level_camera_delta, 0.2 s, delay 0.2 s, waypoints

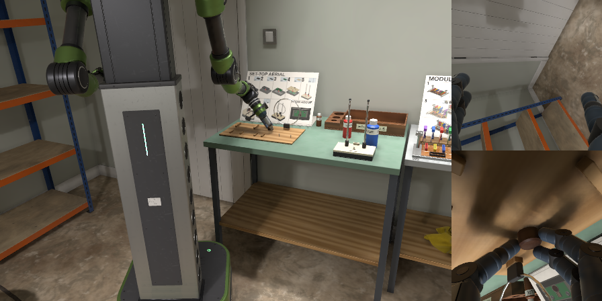R 201 598 1783, 49 85 21, -23 -10 97, 17, tips 0 -16 145, 12 22 147, -12 14 146. L -498 407 1617, 3 50 86, -2 87 -50, 126, tips 0 75 145, 12 -74 147, -12 -74 147. Base. Camera 1367, -2 37 93, 100 6 0

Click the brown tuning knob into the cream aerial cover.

R490501497500500500486t500507498i500491497m500494499 L501500500500500501500t500500500i500500500m500500500 B500500500
